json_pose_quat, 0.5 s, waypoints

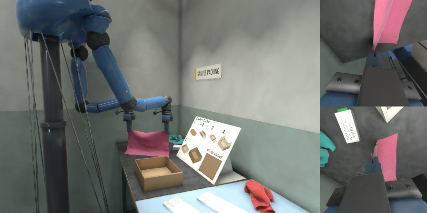R 570 -122 152, 3 2 -100, -73 -68 -4, 3. L 377 84 152, 2 2 -100, -73 -68 -3, 3. Base. Camera -213 -1199 462, 56 83 -10, 83 -56 -1
{"right": {"position": [0.570, -0.122, 0.152], "rotation": [0.017, -0.917, 0.397, -0.010], "gripper": 0.003}, "left": {"position": [0.377, 0.084, 0.152], "rotation": [0.016, -0.918, 0.397, -0.007], "gripper": 0.003}, "base": [0.000, 0.000, 0.000]}

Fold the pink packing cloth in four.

{"right": {"position": [0.592, -0.102, 0.118], "rotation": [0.004, -0.917, 0.398, -0.004]}, "left": {"position": [0.398, 0.105, 0.118], "rotation": [-0.001, -0.918, 0.398, -0.001]}}
